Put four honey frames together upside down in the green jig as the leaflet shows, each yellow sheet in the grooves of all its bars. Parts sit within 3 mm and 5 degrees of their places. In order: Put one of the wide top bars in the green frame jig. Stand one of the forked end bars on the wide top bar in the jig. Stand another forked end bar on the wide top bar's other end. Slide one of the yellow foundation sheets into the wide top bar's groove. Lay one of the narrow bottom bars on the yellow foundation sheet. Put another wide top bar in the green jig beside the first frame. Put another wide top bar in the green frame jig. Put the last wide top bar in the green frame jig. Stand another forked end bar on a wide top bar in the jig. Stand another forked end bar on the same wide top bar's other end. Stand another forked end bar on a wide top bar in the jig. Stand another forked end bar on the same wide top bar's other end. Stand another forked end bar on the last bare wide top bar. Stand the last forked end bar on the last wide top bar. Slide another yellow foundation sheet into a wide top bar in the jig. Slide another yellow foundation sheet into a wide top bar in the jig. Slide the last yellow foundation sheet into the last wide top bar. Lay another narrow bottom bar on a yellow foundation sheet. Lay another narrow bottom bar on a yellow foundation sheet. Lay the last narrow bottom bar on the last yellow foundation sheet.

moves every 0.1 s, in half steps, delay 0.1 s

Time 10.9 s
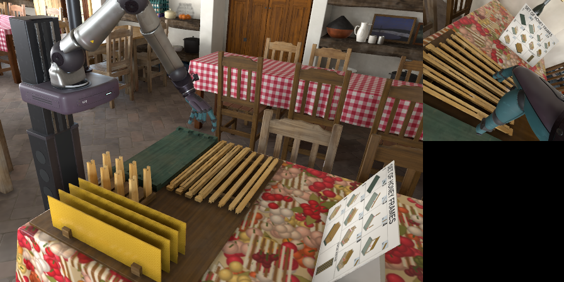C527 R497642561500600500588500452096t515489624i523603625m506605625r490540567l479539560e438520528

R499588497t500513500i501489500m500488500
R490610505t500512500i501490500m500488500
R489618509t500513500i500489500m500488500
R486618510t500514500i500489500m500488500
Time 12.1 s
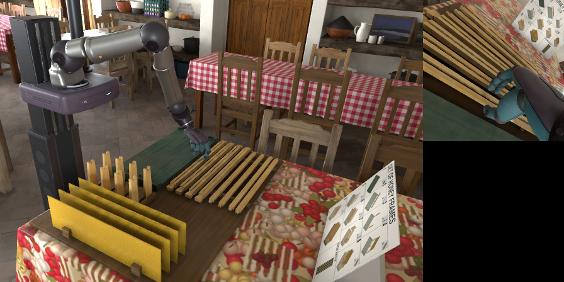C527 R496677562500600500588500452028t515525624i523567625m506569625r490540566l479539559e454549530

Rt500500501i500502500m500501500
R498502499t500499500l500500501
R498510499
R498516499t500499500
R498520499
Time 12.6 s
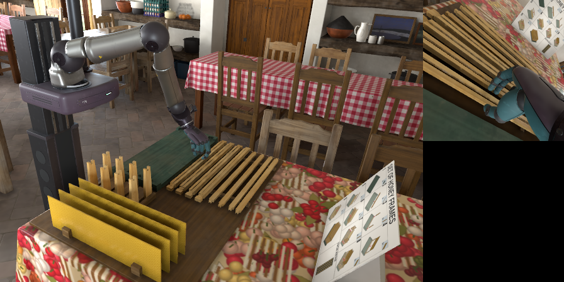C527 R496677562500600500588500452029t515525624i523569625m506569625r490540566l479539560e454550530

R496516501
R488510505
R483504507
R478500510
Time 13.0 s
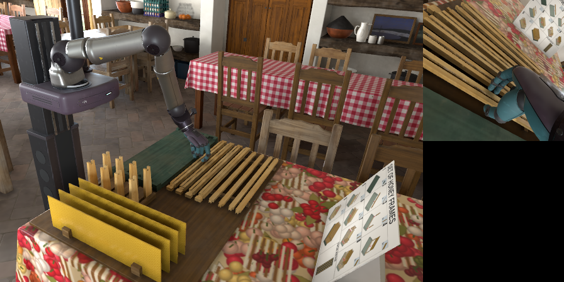C527 R496680562500600500588500452030t515524624i523569625m506569625r490540566l479539560e455552531

R482500509m500499500
R491502503
R498508499
R499512497
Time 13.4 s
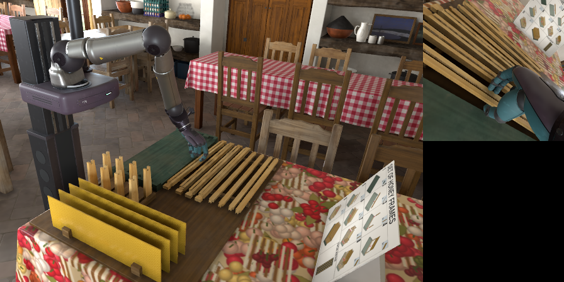C527 R494681563500600500588500452030t515524624i523569625m506570625r490540566l479539560e456553532

R499514497t500503499
R496516499t501509498i500499500m500498499r500500499l500500498
Rt501513497i500497500m500496499r500500497l501500497
Rt501515496i500495500m500494499
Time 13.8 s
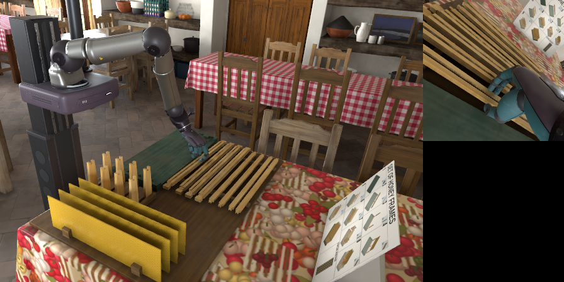C527 R494681563501600500588499452024t515528623i523566624m506567624r490540565l478539559e456553532

Rt501512497i500496500m500495499r500500497l501501497
Ri500496500m500495499r500500497
Rl501501498
R491512501r500500497l500500498
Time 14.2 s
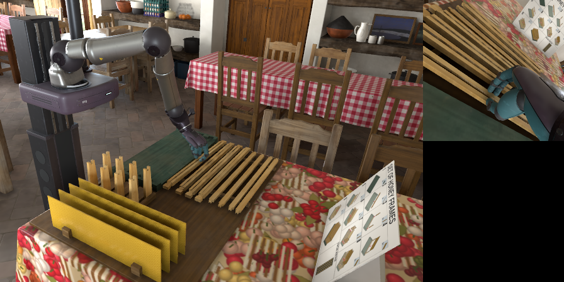C527 R495681563501600500588498452012t516537622i523564624m506565624r490540562l479540556e456554532

R491504501l500500498
R491492501r500501497l500500498
R491478501501500503500
R493460502l500501498
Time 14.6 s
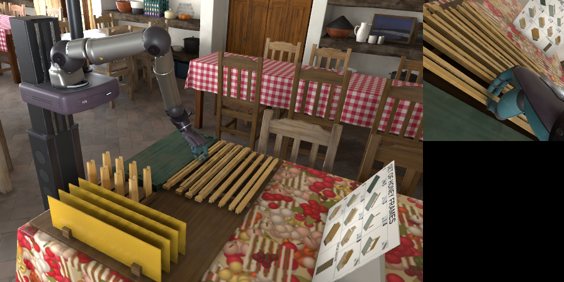C527 R494681563500600500588500452011t516537622i523563624m506565624r490541558l479540553e456552532

R496448499r500501499e487460489
R496450499
R497462497r499501499l500501499
R498476499r499501499
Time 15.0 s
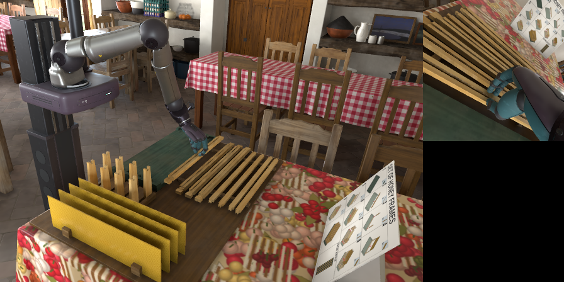C527 R494674563500600500588500452011t516537622i523562624m506565624r490542557l478541551e454547530

R498488499
Rr500501499
hold
hold
R478488510499502497500
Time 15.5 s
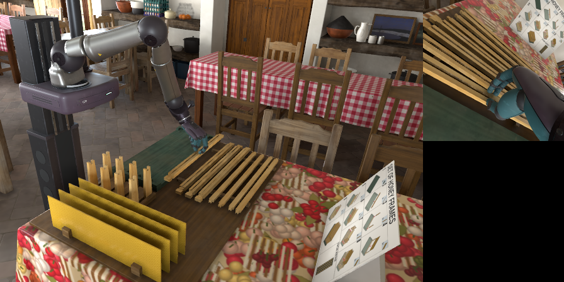C527 R494672563500600500588500452011t515537622i523562624m506565624r490543556l478542551e453545530

R453480521
R428482527497502495500
R418494526497502495500
R436514517497502495500
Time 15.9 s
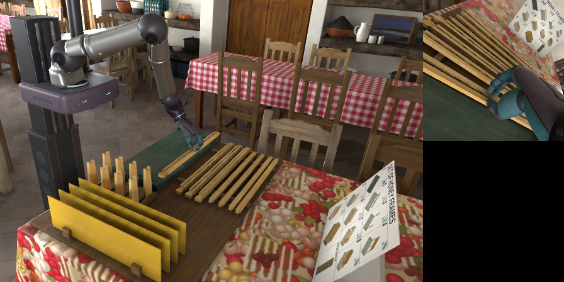C527 R485670567502600499587498451011t515537622i523562624m506565624r490543556l478542550e453543533

R461528510
R484526503
R494516500
hold
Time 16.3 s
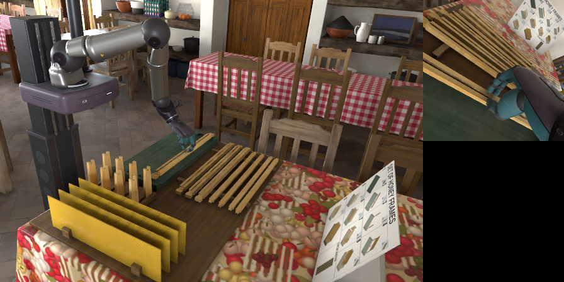C527 R481673568503600498587496451011t515537622i523562624m506565624r490543556l478542550e455547535

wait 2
R496500499
R496504499501502498500
R496508501
R496510501
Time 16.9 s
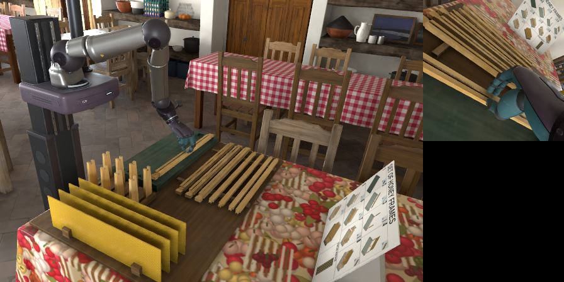C527 R480674568504600498587496450011t515537622i523562624m506565624r490543556l478542550e455548535

R499510502498500499500
R501508504
R502506507
R501506504503500499500
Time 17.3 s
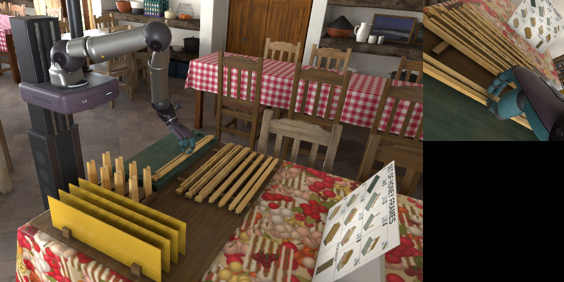C527 R480676568504600498586495450011t515537622i523562624m506565624r490543556l478542550e456550537

R497506501
R496506499
R496506499503500499500
R497508497503500499500
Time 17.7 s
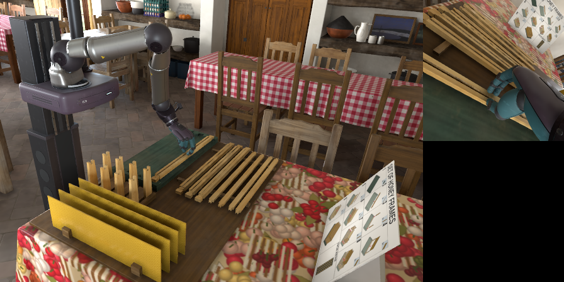C527 R481677569504600499586496450011t515537622i523562624m506565624r490543556l478542550e456551536

R497508497
R497510497
hold
hold
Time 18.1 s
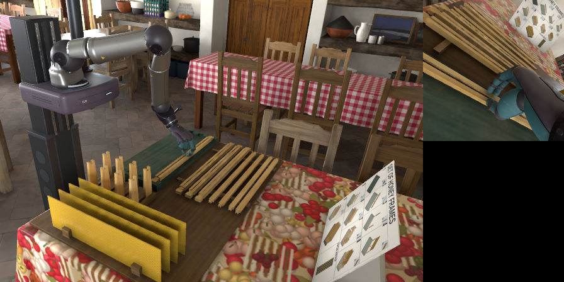C527 R480679568505600500586496450011t515537622i523562624m506565624r490543556l478542550e456553536

R498500499
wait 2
Rt501505498i499499499m500496498r500500501l500500501
R498498499t500497500i500503500m500500499r500499504
R498496499t500489502i500507501m500504501r500498508l501498505
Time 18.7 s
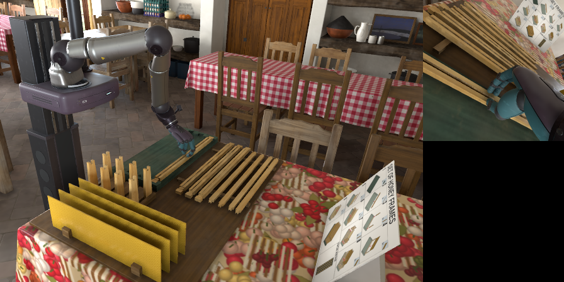C527 R480679568505600500586496450012t515537622i523563624m506565624r490542557l478542551e457553536

R498492499t500486503i501508502m500506502r500499505l501497507
R496476499l501498506e494484487
R494460494r500500502l500500504e488468484
R485444468l500500502
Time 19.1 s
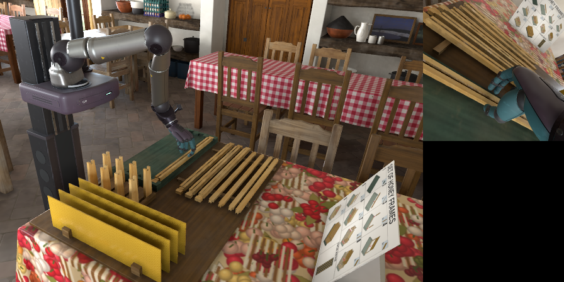C527 R480677568505600500586496450032t515524625i524570626m506571626r490541563l479539558e456551534

R475438439t499500500i500499500m500499500r500500502
R464438410t500501500r500500502
R459440394501498503500
R457444387i500499500m500499500r500499501
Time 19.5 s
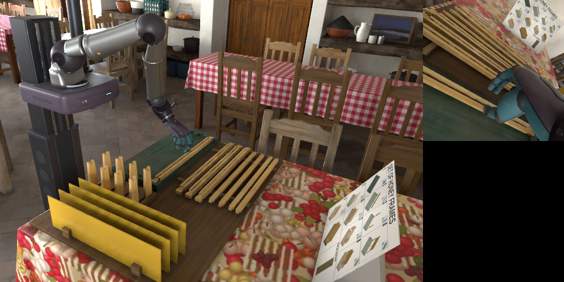C527 R476667557505600500587496450030t515524625i524570626m506570626r490541565l478539559e450540526

R455444387t500502500i500499500e429424420
R453446386499500502500t500501500m500499500e423428425
R453446386499500504500t500502500i500498500m500499500e413426430
R454446384t500501500i500499500e407426438
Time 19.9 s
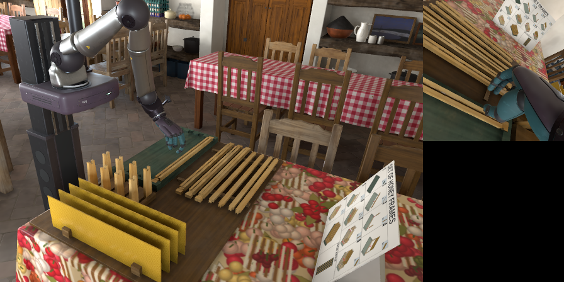C527 R469658538503600500587497451028t515526625i524568626m506569626r490540566l478539559e438527513

R454446384t500502500i500499500m500499500
R452446383501498503500t500501500m500499500
R452448383t500502500i500499500
R450450383499498502500t499500500m500499500
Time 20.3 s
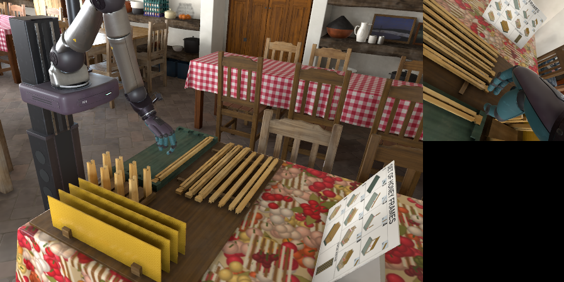C527 R462650519502600500587499451025t515527625i524567626m506568626r490540566l478539559e421515505

R449456385
R447476390499500502500t500499500
R448498401501500503500e420496449
R460522428e453520443
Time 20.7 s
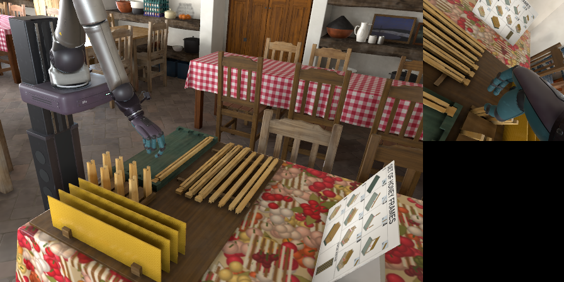C527 R455645504501600500588499452025t515527625i524567626m506567626r490540566l478539559e408509501

R474534458499500502500e481534448
R488530486e501530465
Re506518483
hold
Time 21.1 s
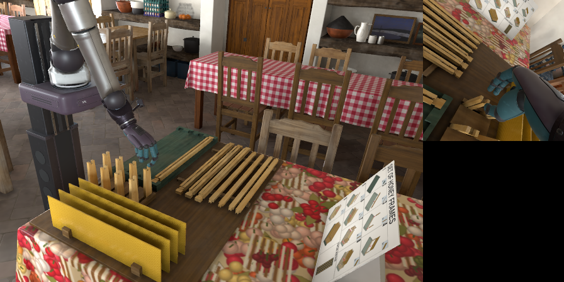C527 R451649496500600500588500452025t515527625i524567626m506567626r490540566l478539559e402513493

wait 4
R500500500
hold
hold
hold
R497514503t500501500i500499500m500499500
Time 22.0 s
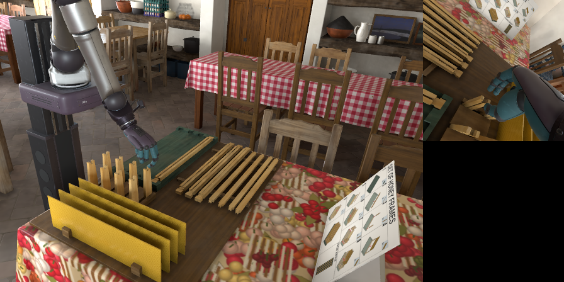C527 R451650496500600500588500452025t515527625i524567626m506567626r490540566l478539559e403514492

R499528504500498500500t500502500
R499542504t500506499i500497499m500497499r500500499l501500499
R499546502t500501500i500499500m500499500r500500501l501500500
R497548501t500504499i500497499m500498499r500501500
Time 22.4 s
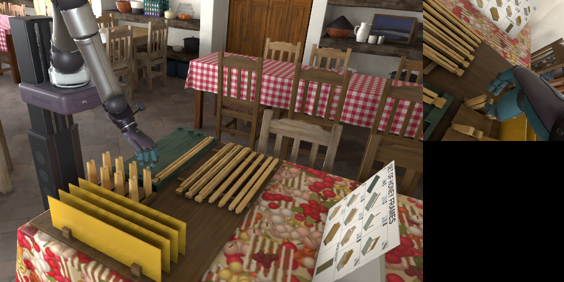C527 R451654497500600500588500452019t515530624i524565625m506565625r490540565l479539559e406520488

R497544501t500503500i500496500m500496500r500500501
R497532501t500504500
R497518501i500497501m500496501
R498508499t500503500i500496500m500496500
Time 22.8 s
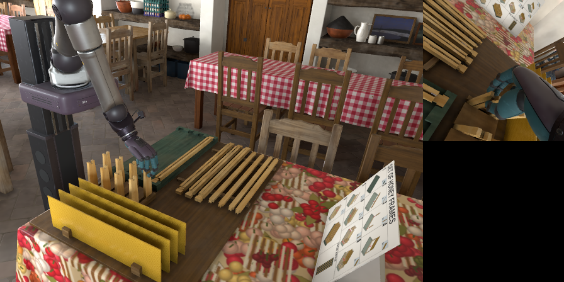C527 R451661497500600500588500453013t515533624i524561625m506562625r490540566l479539559e408526485

R498504499t500504500i500495500m500495500
Ri500494500m500495500
R498496499t500501500i500499500m500499500
R497484501t501507497i499497498m500498498r500500499l500500499
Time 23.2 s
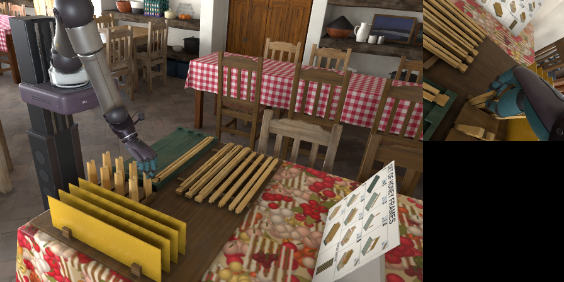C527 R451662497500600500588500452007t515535625i524557626m506557626r490540566l479539559e409527484

R499472502t501515494i498495497m500495496r500500497l500500497
R499458502t502517494i498493497m500493496
R499450502r500500497l501500497
R497450501i499492497m499493497r500500497l501501497
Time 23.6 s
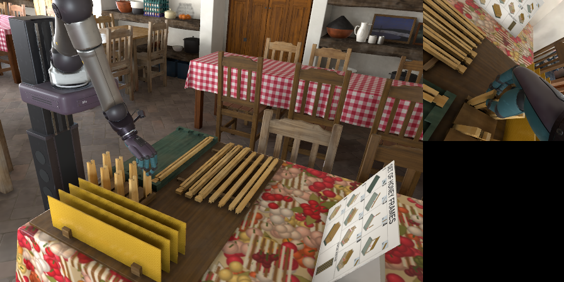C527 R451659496500600500588500452005t515537624i523557625m507557625r490540564l479539557e407523487

R497456501r500500497
R497470501r500500497l500500498
Rr500500497l500500498
hold
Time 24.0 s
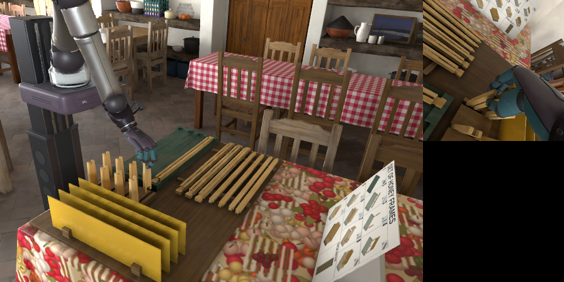C527 R451651497500600500588500452005t515537624i524557625m506557625r490540560l479540554e404516492

hold
Rr500501498l500501499
hold
R503494509500496500500
R513484523500490500500r499501499l500501499
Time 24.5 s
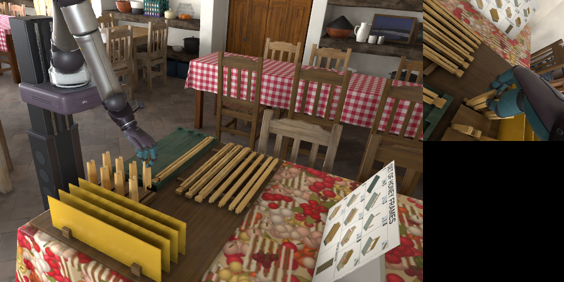C527 R451651497500600500588500452005t515537624i524557625m506557625r491541557l479541552e404515492

R528474549500478500500
R542470577501468498500
R551472601501460498500t501514495r500502499
R555478617501456498500
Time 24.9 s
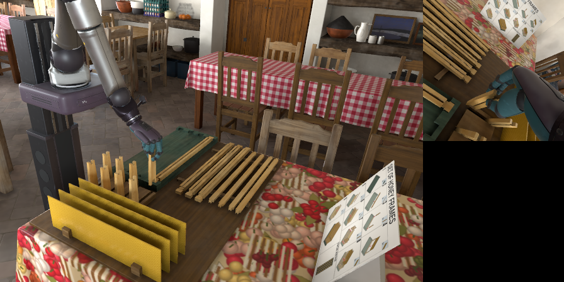C527 R456647505500600500593500464005t515537624i524557625m506557625r490541556l478541551e405512496

R555484623500454500500e546496540
R554490627500454500500
R554494627500454500500
R554496627501454498500
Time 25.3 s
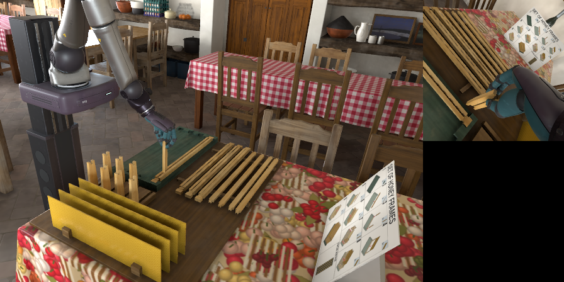C527 R465645524500600500599500488005t515537624i524557625m506557625r490543556l478541551e412511503

R553496629501454498500
R553496629501454498500
R554496627501454498500
R554496627501454498500
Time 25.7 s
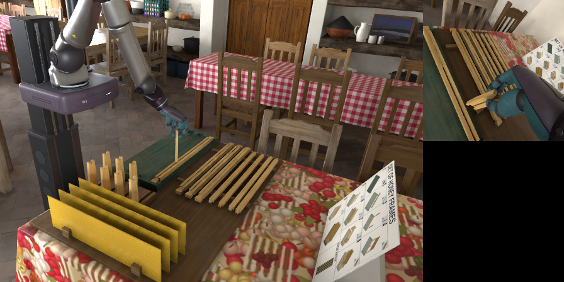C527 R474644545501600500599499514005t515537624i524557625m506557625r490543556l478541551e422512511

R554496627503454499500
R552496626503454499500
R552496626503454499500
R552496626501454498500
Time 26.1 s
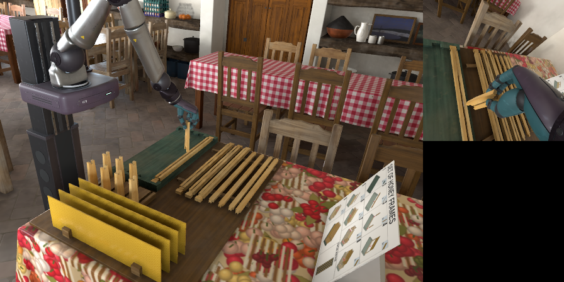C527 R484644568501600501591499542005t515537624i524557625m506557625r490543556l478541551e432515522

R552496626500454500500
R554496627501454498500
R554496627501454498500
R554496625503454499500
